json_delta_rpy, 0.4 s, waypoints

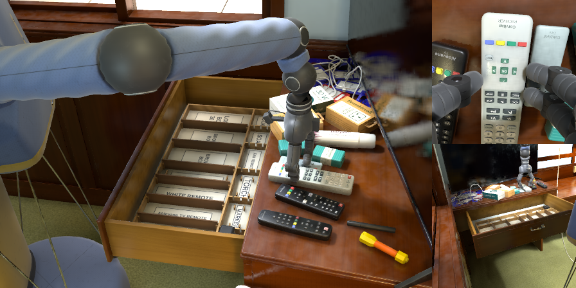R 840 -310 895, 1 0 -100, 43 90 0, 46, tips 0 -35 177, 15 34 178, -15 34 178. Base. Camera 589 -1397 1823, 4 79 -61, 99 -9 -7

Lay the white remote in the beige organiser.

{"arm": {"position": {"x": 0.0, "y": 0.0, "z": -4.0}, "rotation": {"roll": -0.1, "pitch": 0.5, "yaw": 0.0}, "thumb": {"thumb_x": 0.0, "thumb_y": -0.3, "thumb_z": 0.1}, "index": {"index_x": 0.0, "index_y": 0.5, "index_z": 0.0}, "middle": {"middle_x": 0.0, "middle_y": -0.1, "middle_z": 0.2}}, "base": {"forward": 0.4, "left": -0.1, "turn_left": 0.0}}
